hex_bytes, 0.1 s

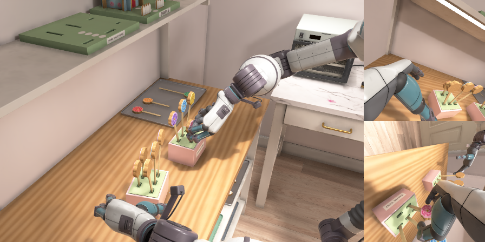R 59 639 988, -64 59 50, -37 33 -87, 37, tips 23 18 143, 23 97 144, 9 54 93. L -92 625 603, 11 57 81, 99 0 -13, 119, tips 21 14 152, 30 -130 154, 6 -130 154. Base. Camera 786, 2 53 85, 100 -3 0

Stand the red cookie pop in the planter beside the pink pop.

86D7657EC7C582B849AF8800800800800800800800800800800800800800800800000800800800800800800800800800800800800
